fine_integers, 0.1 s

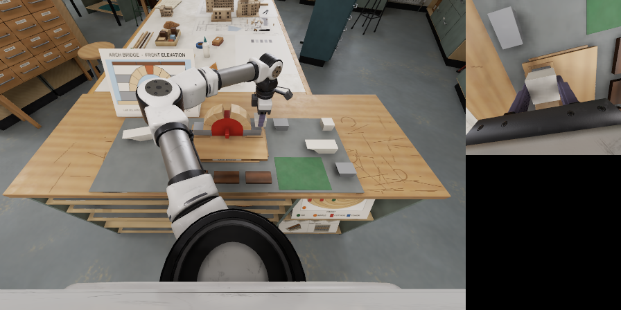R 794 -115 111, 0 0 -100, -100 1 0, 49. Base. Head 0 55. Camera 242 0 634, 57 0 -82, 0 -100 0
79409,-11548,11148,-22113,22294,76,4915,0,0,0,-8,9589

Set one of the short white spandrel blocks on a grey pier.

79726,-10844,10423,-22087,22266,75,4002,6,-1,0,1,9589
